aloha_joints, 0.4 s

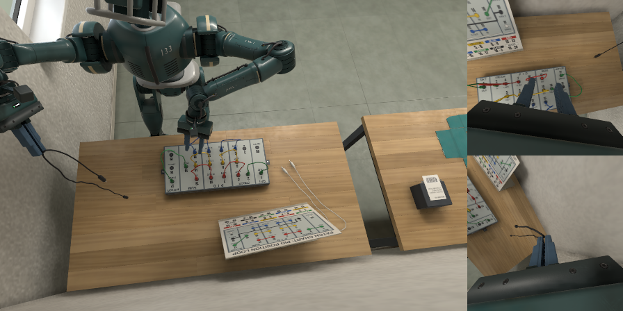R joints 136 32 -87 63 100 -95 -42, 545 -207 653, 61 15 -78, 79 -25 56, 3. L joints 124 46 -110 125 87 -65 60, 446 124 328, 46 -16 -87, -35 -94 -1, 38. Torso joints 425. Base. Camera 812 191 1243, -33 8 -94, 11 99 4
[2.170, 0.799, -1.921, 2.174, 1.512, -1.142, 1.043, 0.35, 2.368, 0.556, -1.524, 1.105, 1.748, -1.650, -0.740, 0.03, 0.425, 0.000, 0.000, 0.000]

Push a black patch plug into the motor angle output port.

[2.169, 0.802, -1.922, 2.174, 1.512, -1.142, 1.040, 0.35, 2.369, 0.553, -1.525, 1.103, 1.748, -1.651, -0.739, 0.06, 0.425, -0.030, 0.033, 0.000]
